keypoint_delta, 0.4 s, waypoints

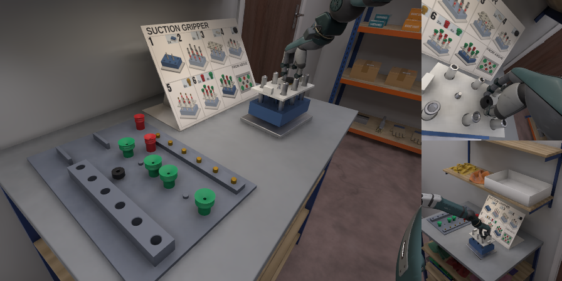R 257 228 733, 0 100 0, -38 0 92, 6, tips 7 31 125, 25 60 126, 7 45 69. Base. Camera 365, 3 54 84, 100 -5 0

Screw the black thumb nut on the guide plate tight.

R501501500497499505501499494t513516495i493485493m500500500 B500500500
